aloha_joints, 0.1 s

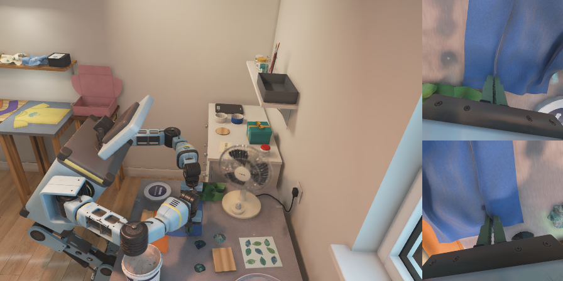R joints 126 33 -96 94 -88 81 -30, 557 -144 14, 0 7 -100, 100 0 0, 7. L joints 123 20 -91 88 -91 84 -22, 551 50 14, 0 -7 -100, -100 1 0, 3. Torso joints 266. Base. Camera 631 -1145 1129, 0 86 -52, 100 3 6
[2.144, 0.349, -1.595, 1.539, -1.592, 1.466, -0.389, 0.02, 2.199, 0.579, -1.671, 1.638, -1.538, 1.418, -0.517, 0.06, 0.266, 0.000, 0.000, 0.000]

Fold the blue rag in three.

[2.137, 0.346, -1.597, 1.530, -1.589, 1.464, -0.395, 0.03, 2.193, 0.578, -1.673, 1.633, -1.539, 1.414, -0.521, 0.07, 0.266, 0.000, 0.000, 0.000]
